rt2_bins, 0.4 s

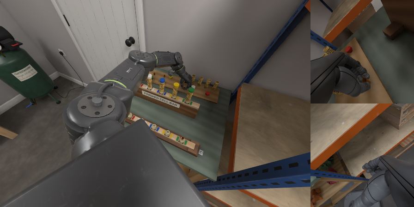R 264 -329 105, -14 87 -48, 76 -21 -62, 81, tips 13 -10 103, 18 89 104, 3 90 105, -11 90 102, -24 88 86. L 586 394 32, 0 0 -100, -50 87 0, 5, tips 12 -30 104, 20 -47 105, 5 -49 105, -8 -34 54, -18 -33 48. Base. Head 53 53. Camera 97 60 593, 36 49 -80, 80 -60 0

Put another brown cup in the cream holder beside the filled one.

0 128 128 128 128 128 128 0 128 128 128 128 128 128 128 128 128 128 128 128 128 128 128 127 127 180 128 128 119 255 128 128 128 128 128 128 128 129 128 128 128 126 129 128 127 128 128 128 128 128
